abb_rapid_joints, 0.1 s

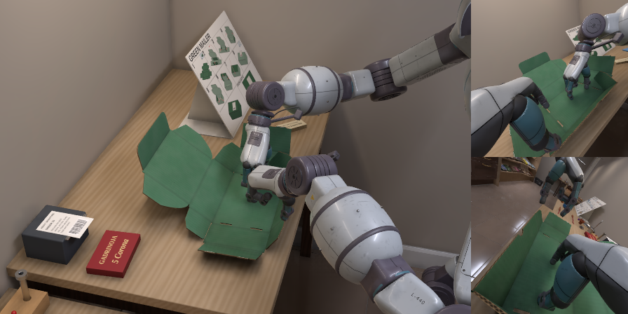R joints 59 34 -50 102 71 -70 -37, 623 -27 23, 0 0 -100, 11 99 0, 48, tips 21 11 153, 21 105 155, 8 55 93. L joints 32 55 -27 132 43 -56 36, 549 161 111, 4 -28 -96, -93 34 -14, 45, tips 21 -13 153, 22 -102 155, 8 -54 91. Torso joints 481. Base. Camera 326 1342 1028, 21 -81 -54, -97 -26 1
T_ROB_R: MoveAbsJ [59.3,34.0,-49.9,102.1,70.9,-69.9,-37.4], vmax, fine, tool0;
T_ROB_R: g_MoveTo 48.5;
T_ROB_R: Set_thumb [21.0,10.7,153.3];
T_ROB_R: Set_index [21.3,104.6,154.5];
T_ROB_R: Set_middle [8.0,54.6,92.7];
T_ROB_L: MoveAbsJ [32.4,55.3,-27.4,132.1,42.6,-56.5,35.7], vmax, fine, tool0;
T_ROB_L: g_MoveTo 44.6;
T_ROB_L: Set_thumb [21.4,-13.2,153.4];
T_ROB_L: Set_index [21.6,-102.0,154.6];
T_ROB_L: Set_middle [8.4,-54.3,91.5];
Set_torso [480.6];
Set_base [0.0,0.0,0.0];

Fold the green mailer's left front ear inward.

T_ROB_R: MoveAbsJ [58.8,33.6,-50.4,100.6,70.4,-69.3,-38.4], vmax, fine, tool0;
T_ROB_R: g_MoveTo 49.2;
T_ROB_R: Set_thumb [21.4,10.4,153.5];
T_ROB_R: Set_index [21.3,106.6,154.5];
T_ROB_R: Set_middle [8.5,54.4,92.1];
T_ROB_L: MoveAbsJ [29.6,53.6,-26.9,130.9,38.0,-55.9,38.9], vmax, fine, tool0;
T_ROB_L: g_MoveTo 49.5;
T_ROB_L: Set_thumb [21.6,-10.1,153.4];
T_ROB_L: Set_index [21.6,-105.4,154.5];
T_ROB_L: Set_middle [8.4,-54.1,93.1];
Set_torso [479.4];
Set_base [-0.1,0.0,0.0];
